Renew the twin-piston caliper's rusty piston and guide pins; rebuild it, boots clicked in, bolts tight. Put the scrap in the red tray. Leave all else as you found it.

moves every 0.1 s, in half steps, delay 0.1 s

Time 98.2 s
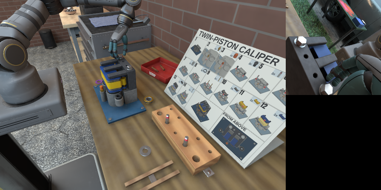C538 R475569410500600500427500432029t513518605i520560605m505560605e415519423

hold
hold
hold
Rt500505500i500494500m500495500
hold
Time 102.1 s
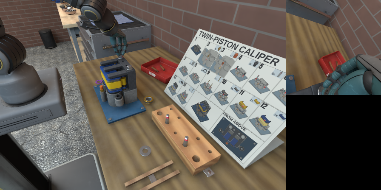C538 R474568410500600499533501594001t514532604i520543604m504549605e404484371

R505512498502338501500
R505512498502336501500
R505512498502338501500
R505512498502336501500
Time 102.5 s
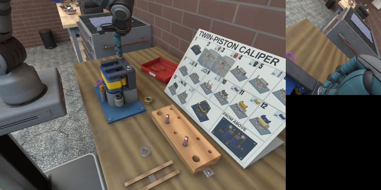C538 R474567409501600499451501587001t515532604i520543604m504549605e422492371

R506512501501338503500
R506512501501352503500
R505512503499394502500
hold
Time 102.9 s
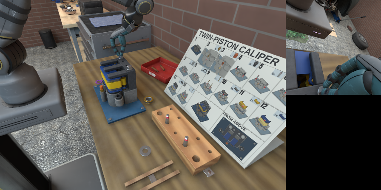C538 R474567409501600500403500524001t515532604i520543604m504548605e433500376

hold
hold
hold
hold
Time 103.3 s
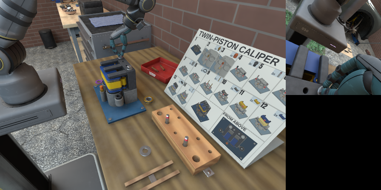C538 R474567409501600500400501506001t515532604i520543604m504548605e434501377

Rt500513494i499496498
Rt499506497i500502500m501499498
Rt498494500i501511501m501507500
Rt498487501i501516501m501511500
Rt498485502i501518502m501512501
Rt497484502i500512501
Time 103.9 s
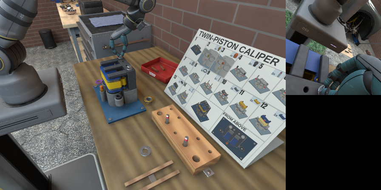C538 R475569409501600500400501506016t515526604i521554605m505556605e434501377

Rt498494500i499504500m500503500
Rt499499500
R501498498500514500500t500502500
R501498498500558500500i500499500
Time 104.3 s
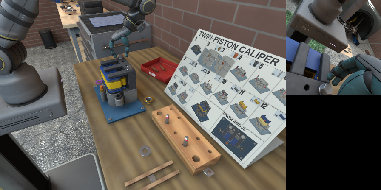C538 R475569410500600500400500506031t512517605i520561605m505561605e434501377

R501500498500604500500
R501500498502642501500
R501498498502660501500
R501498498502668501500
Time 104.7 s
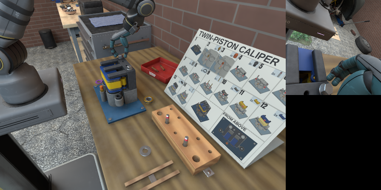C538 R475569410500600500415501553030t513518605i520560605m505561605e428495372

R501498498502670501500
R501500498502670501500
R501500498502668501500
R502500496500668500500
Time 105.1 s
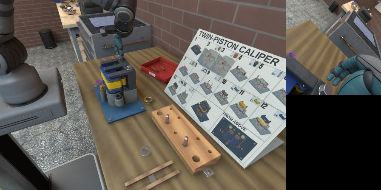C538 R475569410500600500487500599029t513518605i520560605m505561605e410486370

R502500496500662500500
R502500496500642500500
R502500496501620498500
R501500498501602498500
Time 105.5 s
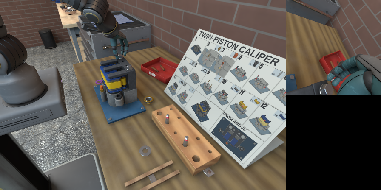C538 R474569409499600499564501577029t513518605i520560605m505561605e394483372

R503498499501594498500
R504496502501590498500
R504496502504588497500e463506553
R504498502504588497500
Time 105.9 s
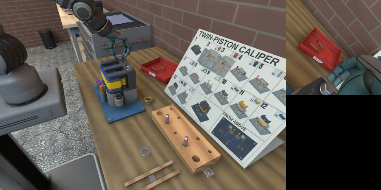C538 R474569409499600499593501538029t513518605i520560605m505561605e387483375

R504498502501600498500
R502500501500618500500e461542638
R503502499500638500500
R501508498499654502500
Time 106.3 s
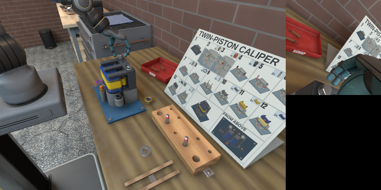C538 R475568410500600501599500486029t513518605i520560605m505561605e381487393

R500512500499664502500
R500512500501668503500
R500510500500668500500
R500508500502668501500
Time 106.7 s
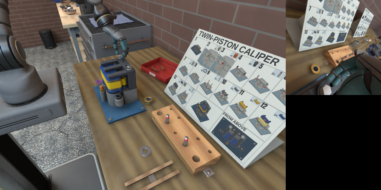C538 R475568409500600501556500417029t513518605i520560605m505561605e386503417

R498504499499668502500
R498504499501668503500e639574528
R499500497501646503500
R501500498501600503500
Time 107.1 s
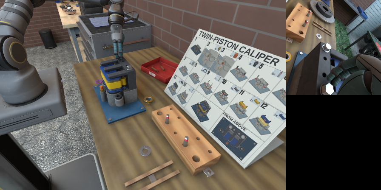C538 R475570410501600500472501404029t513518605i520560605m505561605e404515424

hold
hold
hold
R499498497500502500500
